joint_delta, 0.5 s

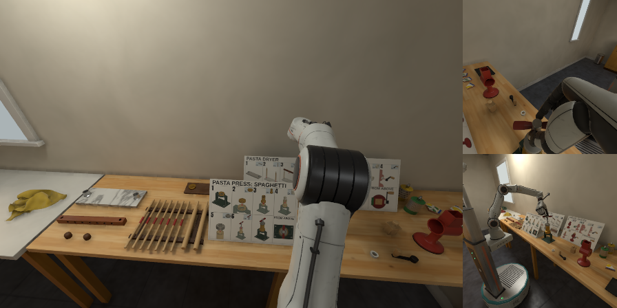R joints 31 22 86 -78 110 121, 440 -451 319, 7 -46 -89, -99 -16 1, 14, tips 22 42 177, 22 89 178, 10 64 89, -14 60 80, -31 59 73. Torso joints 504. Base. Camera 28 131 813, 82 -23 -53, -27 -96 0

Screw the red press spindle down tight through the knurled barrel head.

R499497485491517478502t500498500i499503500m499499513r500497512l501497510 B500500500
